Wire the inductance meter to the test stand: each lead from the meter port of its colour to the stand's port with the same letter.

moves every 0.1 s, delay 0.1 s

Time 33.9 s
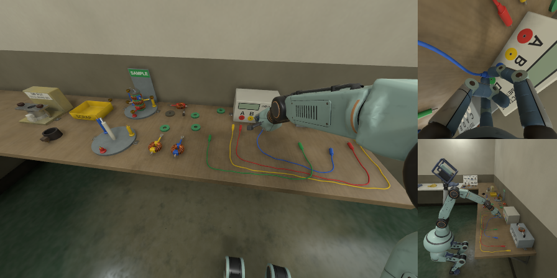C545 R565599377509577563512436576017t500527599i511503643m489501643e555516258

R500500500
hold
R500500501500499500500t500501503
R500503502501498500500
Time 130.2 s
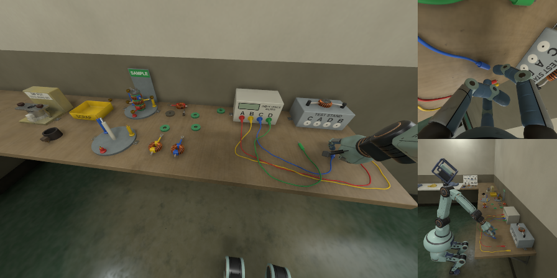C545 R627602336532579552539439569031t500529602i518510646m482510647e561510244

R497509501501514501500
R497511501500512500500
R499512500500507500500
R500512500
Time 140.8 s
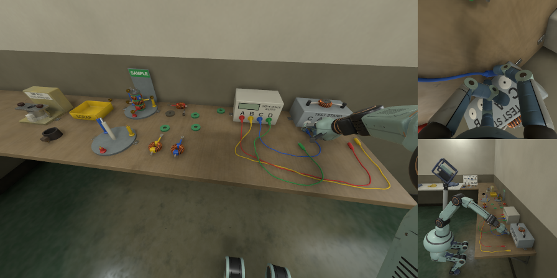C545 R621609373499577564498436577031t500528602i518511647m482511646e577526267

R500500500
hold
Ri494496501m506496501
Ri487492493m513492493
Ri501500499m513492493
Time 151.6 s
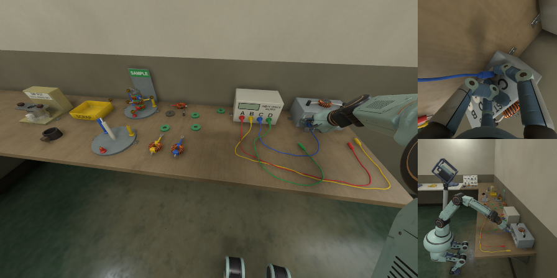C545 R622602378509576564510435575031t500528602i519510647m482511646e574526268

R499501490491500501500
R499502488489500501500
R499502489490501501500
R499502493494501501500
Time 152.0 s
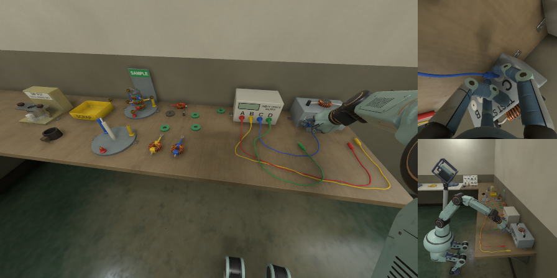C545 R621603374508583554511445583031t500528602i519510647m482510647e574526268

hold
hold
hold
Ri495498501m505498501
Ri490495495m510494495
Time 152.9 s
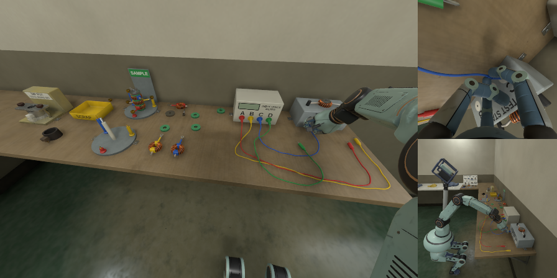C545 R621603373508585552512448584017t500528602i510504643m490504643e574526268

Ri489497494m510497494
Rt500499498i490498495m510498495
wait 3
R500499504
R501499509
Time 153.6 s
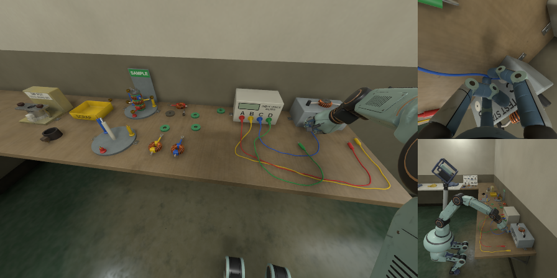C545 R621603373508585552512448584015t500527600i509503642m491503643e574526269

R502499513
R502499515t500501500
R502500516t500501501i493505499m507505499
R502500517i495509501m505509501
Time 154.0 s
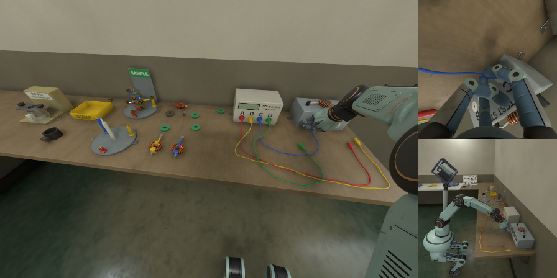C545 R622602377508586551512448585017t500528600i509494639m491495640e576530272

R503501518t500499498i492507499m508507499
R503501519t500499498
R502501517
R501502512
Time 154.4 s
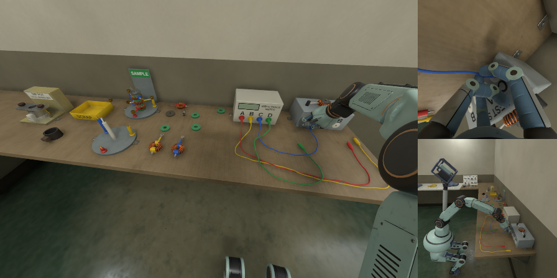C545 R622602381507586550513449585025t500527599i509485635m491485635e577532275

R501502505
R500503498
R499503493
R499503491
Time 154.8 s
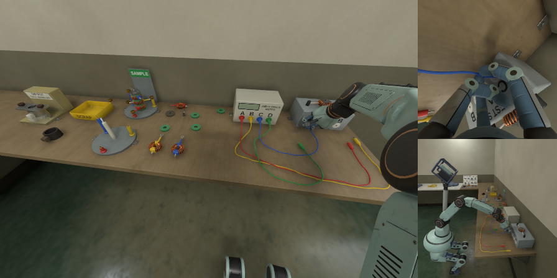C545 R622602378508586551513448585019t500527599i509491638m491492638e576529272

R499502494t500501502i493504498m507504498
Rt500501501i492499496m508499496
Rt500500499i492496495m509496495
hold
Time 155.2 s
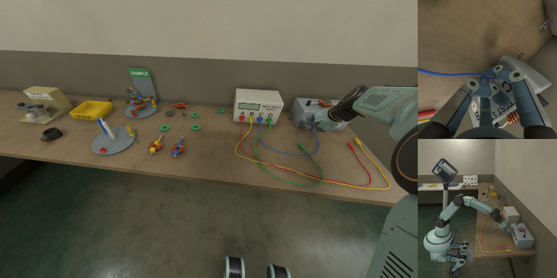C545 R621603376508585552512448584015t500528600i509498641m490498641e575528270

Rt500499498i506504501m496503499
Ri504503500m496503500
Ri504504500m496504500
Rt500500501i504504500m496504500
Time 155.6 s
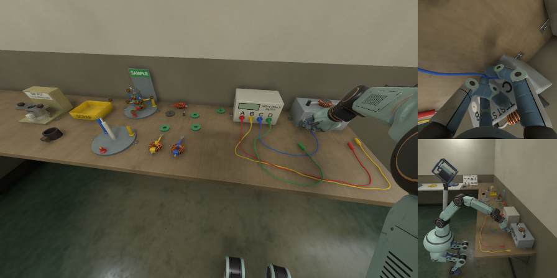C545 R621603376508585551512448584018t500527598i512500641m488500640e575528270

Ri507507504m494507503
Rt500501502i506507504m494507504
Rt500501502i502506503m498505503
Ri500504502m500503502
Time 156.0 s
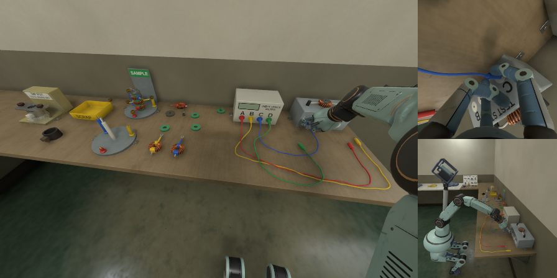C545 R621603376508585552512448584028t500528600i518507644m482507644e575528270

Rt500499498i500502502m500502502
Rt500499498i501501502m500502502
Rt500499498
Rm500501501
hold
R500499499t500500501
R501490497
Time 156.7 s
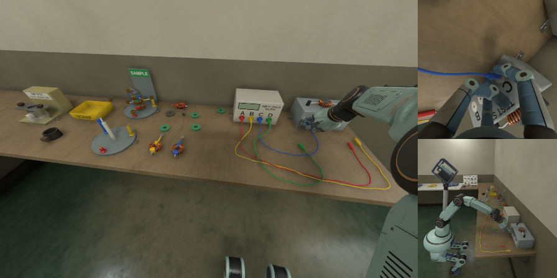C545 R621603376508585552512448584030t500527598i519510646m482511647e575528270

R503480493t500501502
R509474484t500501502
R517472477501501500500t500501502
R527479470503503500500t500501502
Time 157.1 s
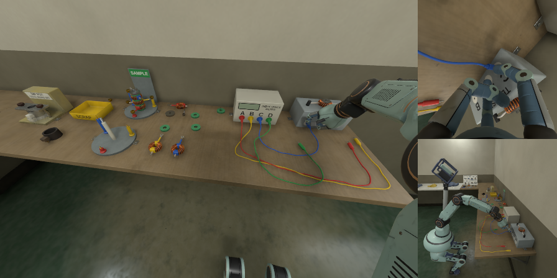C545 R624594371508585552512448584031t500528600i519510646m482511647e574523265

R534488468504504499500
R539496468505505499500t500500501
R542502469506506499500
R539508472506506499500
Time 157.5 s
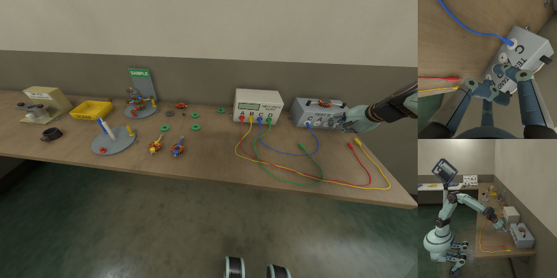C545 R639589357512581557517442579031t500528602i519510646m482511647e576519258

R536512476505505498500
R528515482503504499500
R521517487502503499500
R513517492
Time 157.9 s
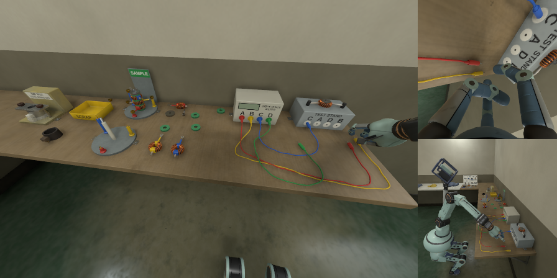C545 R653595348517577562522436574031t500528602i519510646m482511647e580520256

R506514496
R502508499
R500503500
hold
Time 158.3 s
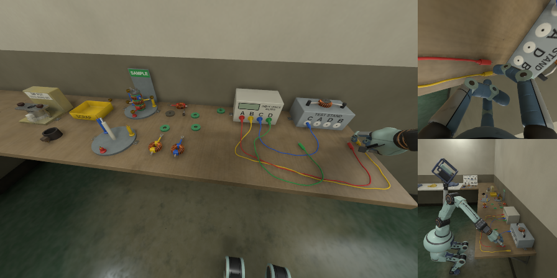C545 R656599346518576562522435573031t500528602i519510646m482511647e581521257

hold
R500507502500499500500
R499514504500498500500
R500517504500498499500
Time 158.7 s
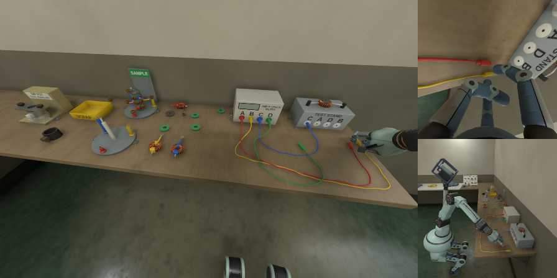C545 R656602347517576562521435573031t500528602i519510646m482511647e583522258

R500516502
R499513500
R500509500
hold
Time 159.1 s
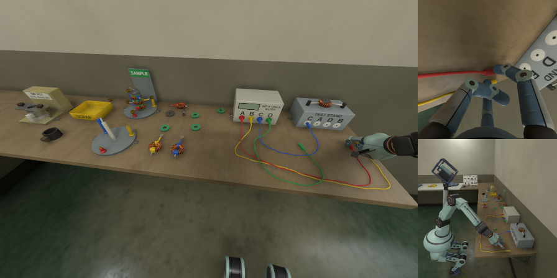C545 R655608348517576562519435574031t500528602i519510646m482511647e584523259

R500502500
hold
hold
Ri493497501m506496501
Ri487493493m513492493
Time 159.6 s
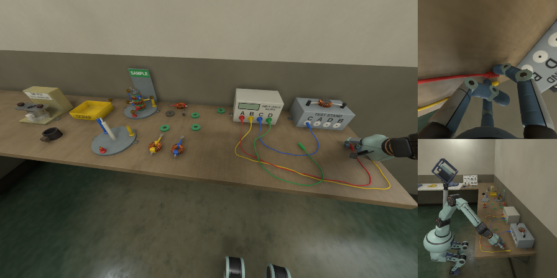C545 R656608348517576563519435574031t500528602i519510646m482511647e584523259

Ri496498498m513492493
Ri490494497m513492493
Ri487494492m513494492
Ri487494492m513495492
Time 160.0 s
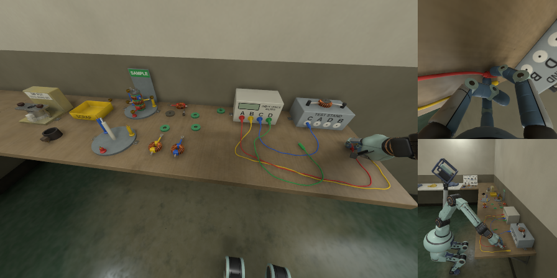C545 R656608348517576563519435574020t500528602i513506645m490504644e584523259

Rm514496491
Rt500500498i489497494m514497492
Rt500499497i489498494
hold
hold
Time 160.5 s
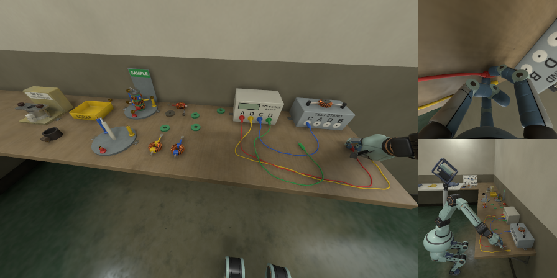C545 R656608348517576563519435573018t500527599i513504643m490503643e584523259

hold
R498492501
R494482502499499500500
R486474506500498500500
R478474510500497500500
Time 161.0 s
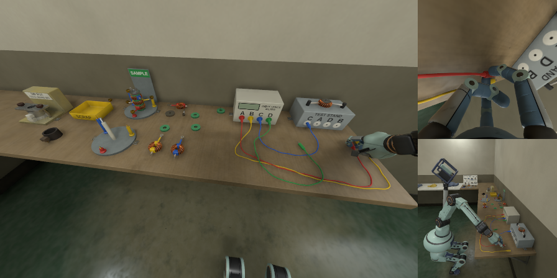C545 R654603348517576562519436574018t500527599i513503643m490502643e581521258

R469478516500495500500
R463485520500495501500
R465494523500495501500
R471501523500496500500
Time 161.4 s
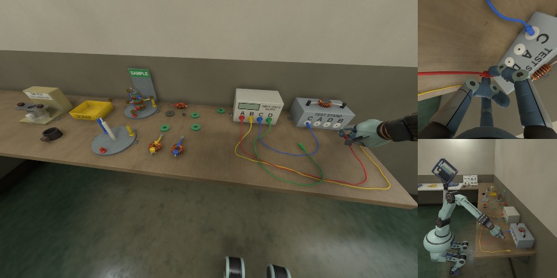C545 R640595356512577563514436575018t500527599i513503643m490502643e575519258

R479505522500497500500
R486507520
R492508517501499501500
R497506512
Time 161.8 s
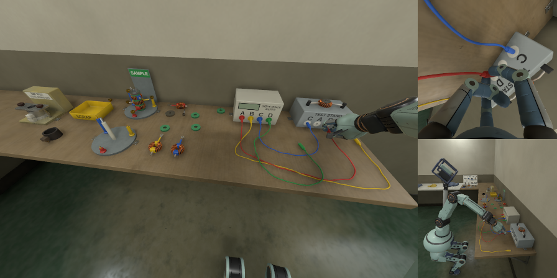C545 R632597365510577563511436576018t500527599i513503643m490502643e575521261

R499504506500499500500
R500501502
hold
hold
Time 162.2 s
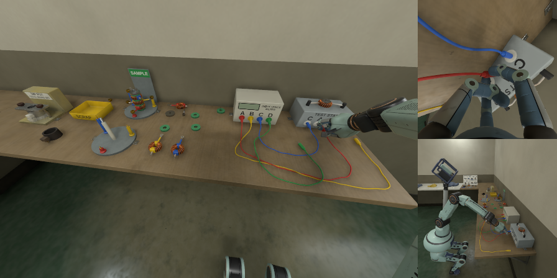C545 R631599367509577564511436576018t500527599i513503643m490502643e576522263

R501503502501500500500
R502506504501499500500t500501501
R503508505501498500500
R503507505501498500500
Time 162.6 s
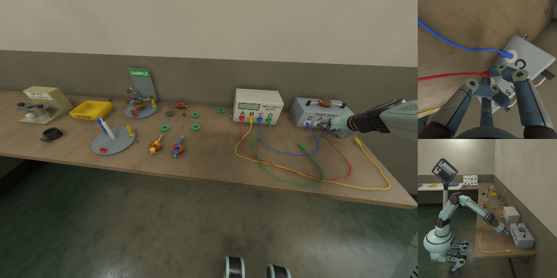C545 R632600369509576565510435575018t500528600i513503643m490502643e577524264

R501504505t500500502
R501502505t500500502
R501501506
R501501507
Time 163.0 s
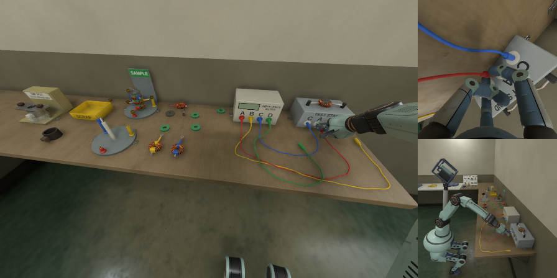C545 R632602371508575565509434575018t500528602i513503643m490502643e578525266

R501500507
R501499507
R501499506
R500499505
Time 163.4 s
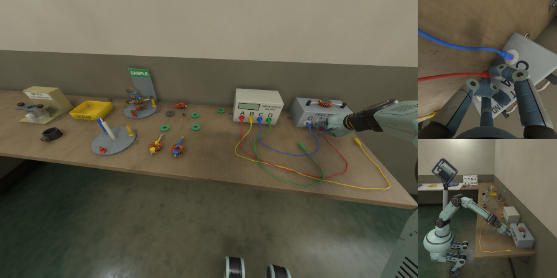C545 R633602374508575565509434575018t500528602i513503643m491502643e579527268

R500500503
R500500502
hold
R500500501500499500500
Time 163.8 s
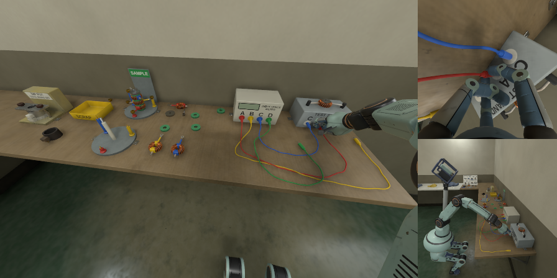C545 R633602375508575565509434575018t500528602i513502642m491501642e579527268

hold
hold
Ri486498498m513497495
Rt500500499i481494489m519494487
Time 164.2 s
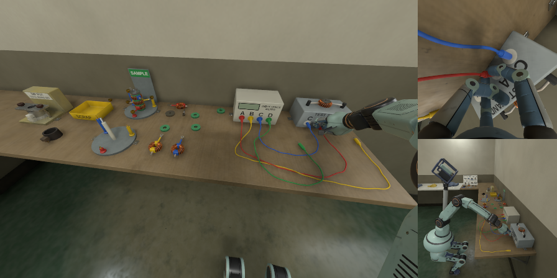C545 R633602375507575565508434575018t500528603i513502642m491501642e579528268

Rt500500498m519494486
Ri481497487
Ri482498489
Rt500500501m520497487
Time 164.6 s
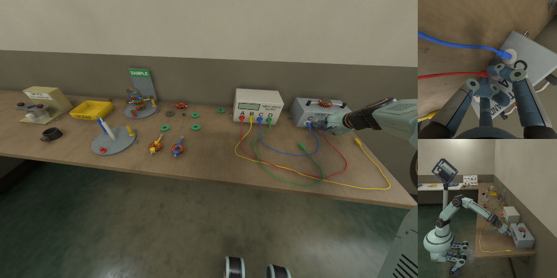C545 R633602375507575565508434575018t500528601i512499642m490498642e579528268

hold
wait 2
R500500500
R500499503
R500499505
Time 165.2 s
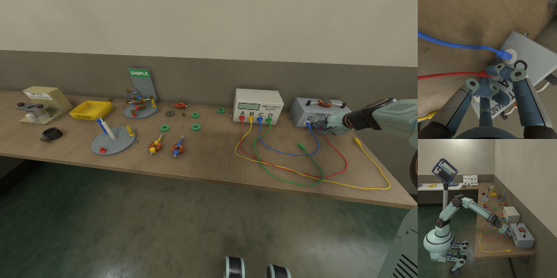C545 R633602375507575565508434575018t500528602i512499642m490498641e580528268

R500499506
R500500506
R501500506
R501500507
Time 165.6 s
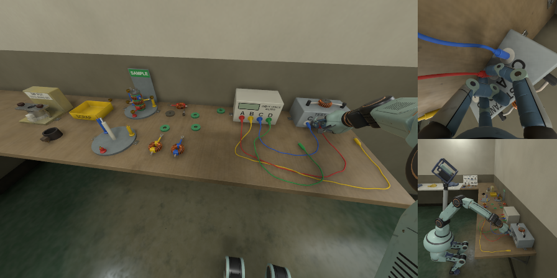C545 R633601377507576565508435575018t500528602i512497641m490496640e580529270

R501500507
R501500508
R501500509
R500501506
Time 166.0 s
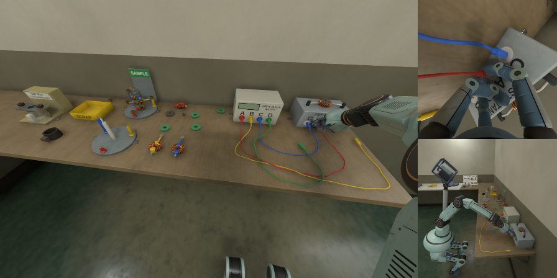C545 R634601379507576565508435575020t500528602i513495640m490493639e581531271

R500501501
R499501499
R499501497
R499501496
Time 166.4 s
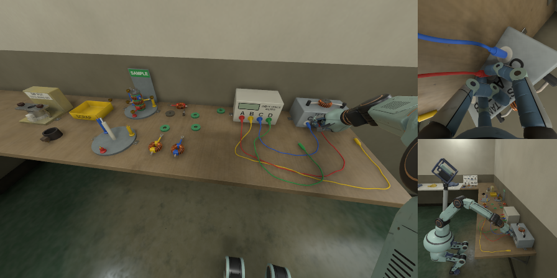C545 R633601379507576565508434575019t500528602i512496640m490494640e580530270

R500500497
R500500498
hold
hold
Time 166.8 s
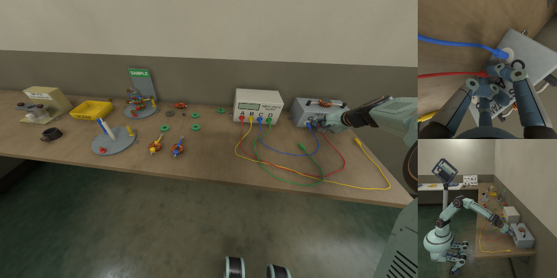C545 R633602378507575565508434575018t500528602i512499642m490497641e580529270

Rt500500501i497501497m502502499
Ri509505499m491505500
Rm491505499
Rt500500499i509505498m491505499
Rt500500498i507507502m491508503
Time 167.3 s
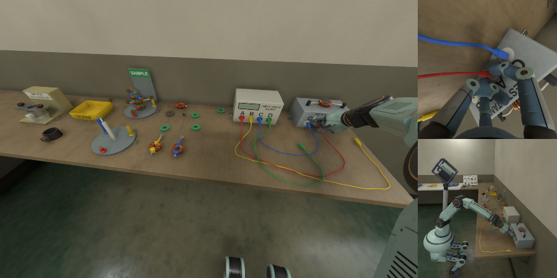C545 R633601378507575565508434575028t500528602i520504640m483502640e580529270

Ri501506505m496508506
Ri496503504m501506505
Rt500500501i495502503m503503503
Ri497501502m503501501
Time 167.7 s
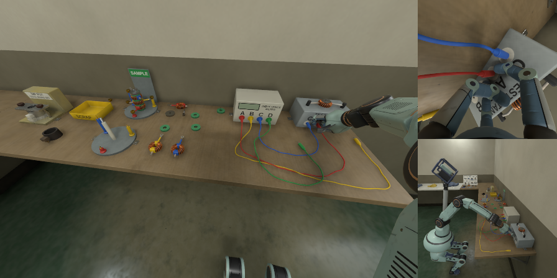C545 R633602378507575565508434575032t500528601i519509644m480510646e580529270

hold
Rt500500501
Ri499500501
R500498500
R499490497
R496481492
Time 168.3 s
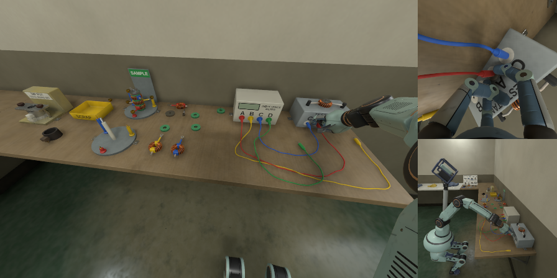C545 R633601378507576565508434575031t500528602i518510647m481510646e580529269

R489476483
R482475476
R475481470
R468489466499501500500
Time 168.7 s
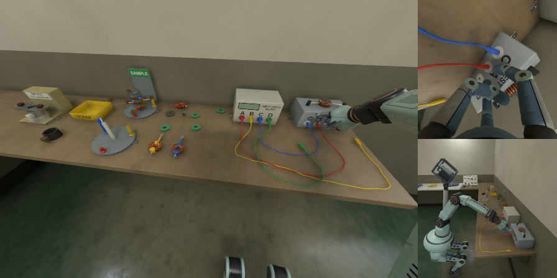C545 R627591370507575566508434575031t500528603i518510647m481510646e572519259

R465497466
R464502467499501500500
R466507470
R468511474498500500500
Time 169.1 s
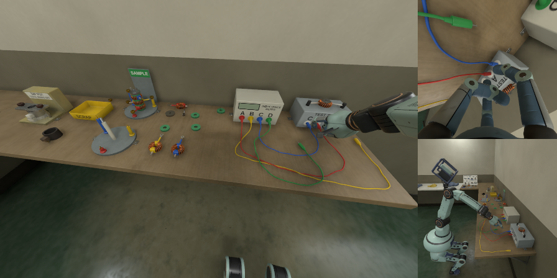C545 R612590355509575565509434575031t500528602i518510647m481510646e561510246

R475514480
R482516486
R489516491
R495513496
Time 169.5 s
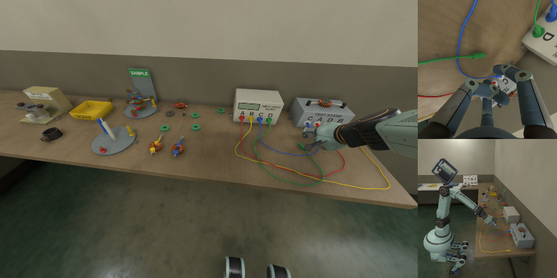C545 R602597347509576564509435576031t500528603i518510647m481510646e558508241

R499508499
hold
hold
hold
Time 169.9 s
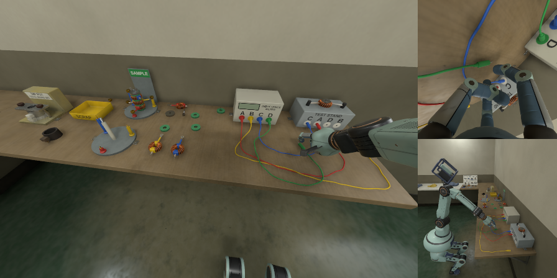C545 R601599347509576564509435576031t500528603i518510647m481510646e558508242

R502504500500495500500
R504508501500489500500
R505509501500486500500
R504508501500485500500
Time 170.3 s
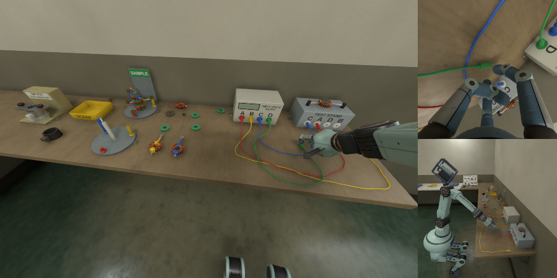C545 R602602347500576564499436576031t500528602i518510647m481510646e560510245

R502509501500486500500
R502512500500489501500
R501512500500494500500
R500512499
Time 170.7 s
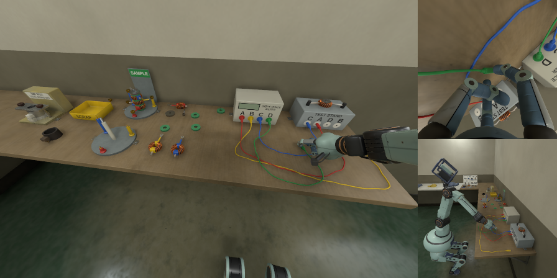C545 R603606347489576564487435575031t500528603i518510647m481510646e564512249

R499507500
hold
hold
hold
R500499501
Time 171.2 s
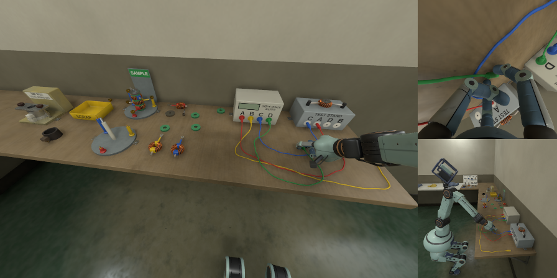C545 R603608347490576564487435575031t500528602i518510647m481510646e565513250

R500498502
hold
R500501500
hold
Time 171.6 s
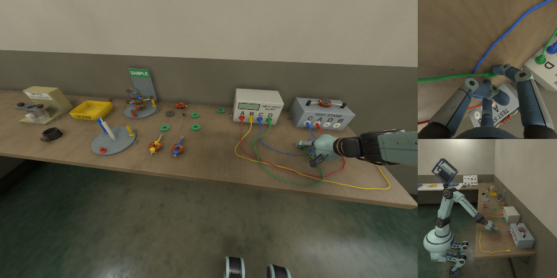C545 R603608347490576564487435575031t500528603i518510647m481510646e565513250

hold
hold
Ri490494497m509496499
Ri487493493m514493493
Ri487493493m513493493
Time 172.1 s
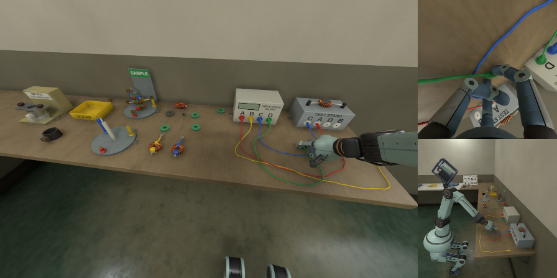C545 R603608347490576564487435575022t500528603i512506645m487507645e565513250

Ri487493492m513493492
Ri486495492m514495492
Ri486497492m515497492
Rt500500497
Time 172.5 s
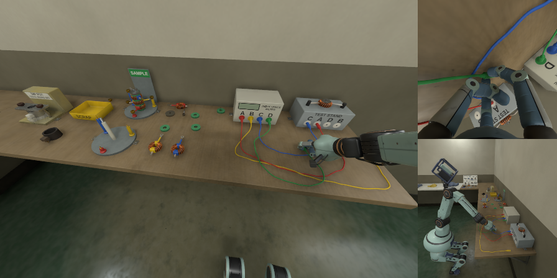C545 R603608347490576564487435575018t500528603i510503642m488504643e565513250

Rt500499497
hold
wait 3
R502491501
R506481501
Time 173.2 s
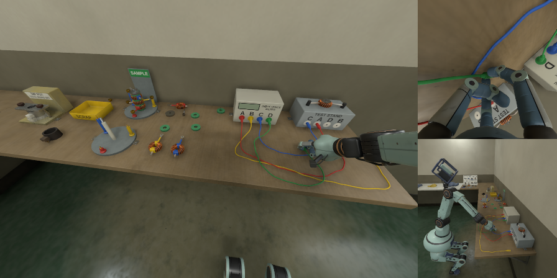C545 R603608347490576564487436575018t500527600i510502642m488504643e565512250

R516474502500503500500
R527472505500506501500
R536478508500509501500
R542485511500511500500
